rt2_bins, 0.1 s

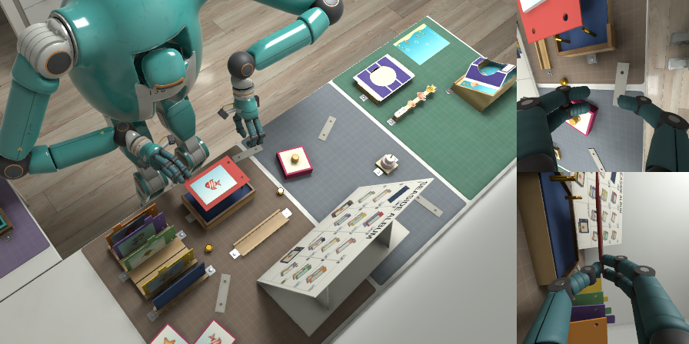R 364 -124 901, 98 18 8, -9 1 100, 0, tips 0 -7 145, 12 6 146, -12 6 146. L 374 99 885, 38 -16 -91, -90 14 -41, 34, tips 0 27 130, 12 -24 131, -12 -24 130. Base. Camera 916 -420 2016, -34 36 -87, 65 76 6

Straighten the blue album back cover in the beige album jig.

0 128 128 126 128 128 128 255 128 128 128 128 128 128 128 128 128 128 128 128 128 128 128 188 128 128 128 128 128 128 128 128 128 128 128 128
